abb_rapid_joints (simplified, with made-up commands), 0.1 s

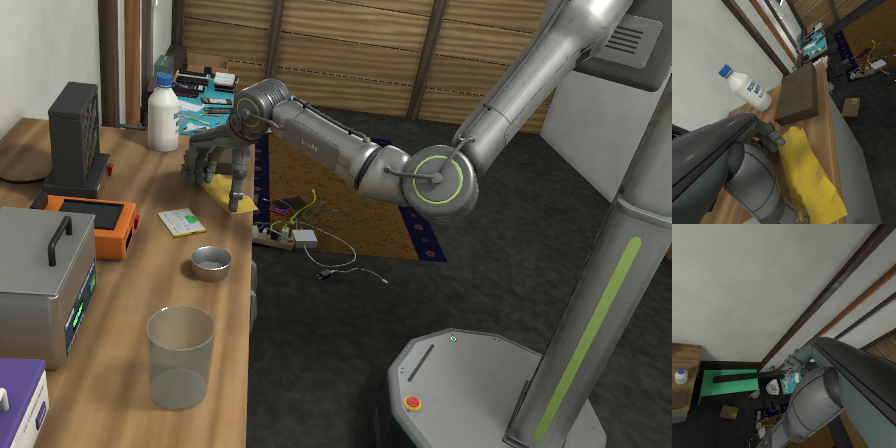R joints 132 14 22 15 -114 20, 673 -23 1725, 0 0 -100, 100 0 0, 114, tips 18 -13 147, 25 124 148, 5 125 149, -15 125 145, -33 123 122. L joints 10 33 89 41 -62 -24, 619 459 817, 5 10 -99, -92 39 -1, 100, tips 18 4 147, 25 -115 149, 5 -113 149, -15 -114 145, -32 -111 128. Torso joints 841. Camera -11 1275 1365, 36 -79 -50, -85 -49 17
T_ROB_R: MoveAbsJ [132.1,14.0,21.8,15.1,-114.0,20.1], v10, fine, tool0;
T_ROB_R: g_MoveTo 114.2;
T_ROB_R: Set_thumb [17.7,-12.7,147.0];
T_ROB_R: Set_index [25.1,124.1,148.4];
T_ROB_R: Set_middle [4.7,124.7,149.1];
T_ROB_R: Set_ring [-14.9,125.1,144.7];
T_ROB_R: Set_little [-33.4,123.0,122.4];
T_ROB_L: MoveAbsJ [10.5,32.7,88.8,41.4,-61.8,-24.0], v10, fine, tool0;
T_ROB_L: g_MoveTo 100.0;
T_ROB_L: Set_thumb [17.7,3.8,147.5];
T_ROB_L: Set_index [24.9,-114.6,148.8];
T_ROB_L: Set_middle [4.6,-113.3,149.0];
T_ROB_L: Set_ring [-15.3,-113.7,145.1];
T_ROB_L: Set_little [-31.7,-110.6,128.2];
Set_torso [840.9];

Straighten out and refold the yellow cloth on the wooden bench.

T_ROB_R: MoveAbsJ [132.3,14.0,21.1,15.1,-113.7,20.0], v30, fine, tool0;
T_ROB_R: Set_thumb [17.7,-12.6,147.0];
T_ROB_L: MoveAbsJ [10.5,32.5,88.4,41.3,-61.8,-24.2], v20, fine, tool0;
T_ROB_L: g_MoveTo 101.9;
T_ROB_L: Set_thumb [18.7,4.8,148.3];
T_ROB_L: Set_index [25.9,-115.6,148.8];
T_ROB_L: Set_middle [4.7,-113.5,149.0];
T_ROB_L: Set_ring [-15.2,-113.9,145.0];
T_ROB_L: Set_little [-32.6,-114.5,126.9];
